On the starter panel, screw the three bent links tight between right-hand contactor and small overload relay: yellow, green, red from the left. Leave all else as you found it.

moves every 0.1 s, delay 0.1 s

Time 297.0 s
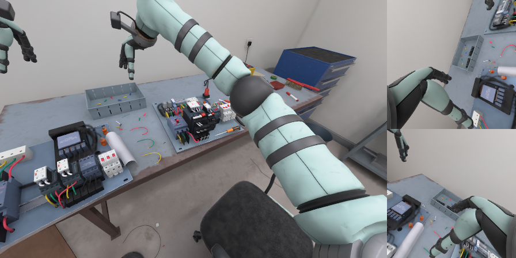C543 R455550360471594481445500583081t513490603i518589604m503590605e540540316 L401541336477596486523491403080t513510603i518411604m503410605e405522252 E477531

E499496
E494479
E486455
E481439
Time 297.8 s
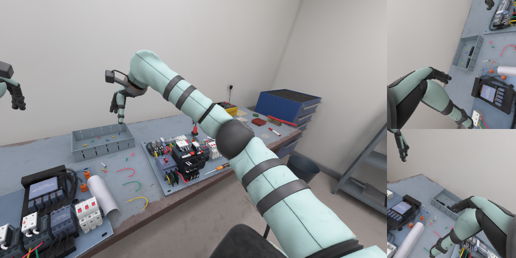C527 R445556355473594479438500579081t513490603i518589604m503590605e533547318 L393547327478596484531491405080t513510603i518411604m503410605e403529243 E472516

hold
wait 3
Lt502499500i500499500
Lt523485502i501495498m500495499
Lt545460494i502481490m500484497
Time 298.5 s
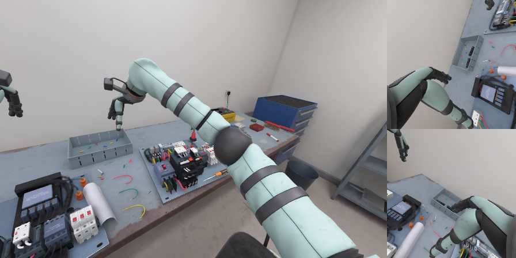C527 R444557355473594479438500579081t513490603i518589604m503590605e532547318 L393548327478596484531491405080t514509604i518411604m503410605e403529242 E472515

Lt548436477i504473482m500475492
Lt522424462i504477482m500469484
Lt492437464m500480487
Lt481462477i501495495m500491493
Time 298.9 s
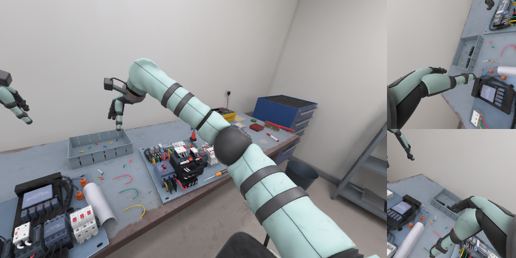C527 R444557355473594479438500579081t513490603i518589604m503590605e532547318 L393548327478596484531491405045t567440578i522385587m503380594e403529242 E472515

Lt484483490i500496495m500494494
Lt493494497
R501500499 L501500499t496497499
R501505499e496509501 L501505499t498499500i500499499e500511506
